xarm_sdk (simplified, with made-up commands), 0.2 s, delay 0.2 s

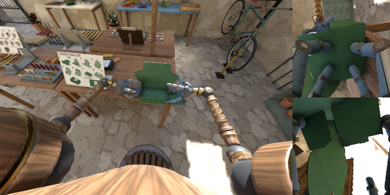R 645 -132 910, 18 97 -16, -44 22 87, 195, tips 0 -110 178, 114 0 177, 0 113 177, -113 0 177. L 627 136 876, -1 -98 -22, -62 18 -76, 65, tips 0 43 179, 42 -1 179, 0 -42 179, -42 0 179. Base. Camera 105 7 1542, 56 6 -83, 10 -99 0
right.set_servo_cartesian([645.1, -131.7, 910.3, 100.1, 27.6, 174.4])
right.set_gripper_position(850)
right.move_thumb(0.0, -110.0, 177.8)
right.move_index(113.9, 0.1, 176.5)
right.move_middle(0.0, 113.3, 176.6)
right.move_ring(-113.3, -0.3, 176.6)
left.set_servo_cartesian([626.7, 136.3, 876.1, -106.1, -37.3, -170.9])
left.set_gripper_position(284)
left.move_thumb(0.0, 42.6, 178.8)
left.move_index(42.4, -0.5, 178.7)
left.move_middle(0.2, -42.3, 179.0)
left.move_ring(-42.2, 0.1, 178.5)
base.move(0.0, 0.0, 0.0)

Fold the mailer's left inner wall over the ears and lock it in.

right.set_servo_cartesian([644.2, -127.7, 904.7, 99.0, 25.8, 174.4])
right.move_thumb(0.0, -123.5, 172.3)
right.move_index(113.1, -0.9, 177.7)
right.move_middle(0.0, 113.4, 176.5)
right.move_ring(-113.6, -0.1, 177.0)
left.set_servo_cartesian([622.7, 133.5, 877.2, -104.0, -44.4, -170.3])
left.set_gripper_position(290)
left.move_thumb(0.0, 41.9, 178.4)
left.move_index(43.1, -0.4, 179.0)
left.move_middle(0.4, -43.4, 179.2)
left.move_ring(-41.8, 0.1, 178.8)
base.move(0.0, -0.1, 0.0)
